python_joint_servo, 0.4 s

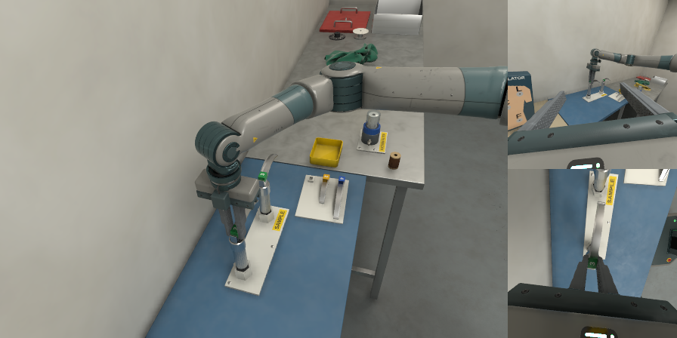R joints 82 26 -81 76 -98 93 154, 714 -166 178, 0 0 -100, -97 26 0, 19. L joints -9 34 51 131 -60 80 -19, 395 354 368, 53 -84 -7, -80 -53 30, 128. Torso joints 761. Base. Camera 553 353 835, 14 -74 -66, -99 -11 -9
right.servo_j([1.428, 0.458, -1.413, 1.328, -1.719, 1.630, 2.689])
right.gripper.move(0.019)
left.servo_j([-0.157, 0.600, 0.889, 2.278, -1.041, 1.401, -0.331])
left.gripper.move(0.128)
torso.move(0.761)
base.move(0.000, 0.000, 0.000)

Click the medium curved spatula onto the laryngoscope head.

right.servo_j([1.476, 0.492, -1.387, 1.416, -1.706, 1.660, 2.740])
right.gripper.move(0.056)
